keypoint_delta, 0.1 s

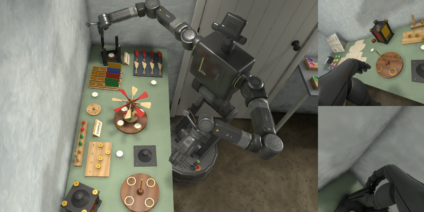R -257 1331 1509, 2 100 1, -29 0 96, 13, tips 15 33 125, 24 61 125, 6 61 126, -10 43 56, -22 42 51. L 226 1235 600, 0 100 0, 74 0 68, 96, tips 15 12 123, 21 -106 124, 4 -106 125, -13 -107 122, -28 -104 102. Base. Camera 1521, 8 81 57, 99 -10 0

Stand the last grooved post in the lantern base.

R500527500496500512503500488t502518494i499492497m500490496r500499500l501499501 L500500500500500500500500500 B500500500
